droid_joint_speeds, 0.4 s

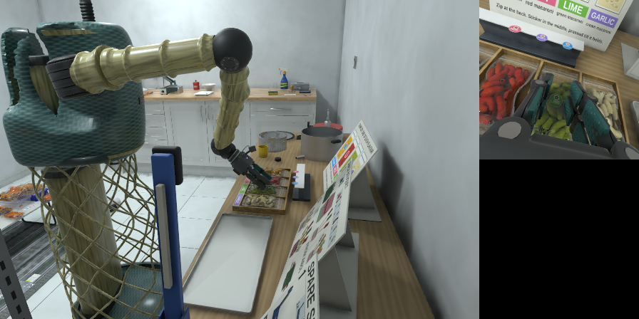R joints 100 14 37 119 28 77 145, 679 -60 64, 74 -15 -65, -20 -98 0, 31. Torso joints 772. Camera 610 -1231 599, -2 94 -35, 100 1 -4

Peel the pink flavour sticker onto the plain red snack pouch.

[0.14, -0.05, 0.10, -0.09, 0.20, -0.12, -0.14, 0.70, 0.002]
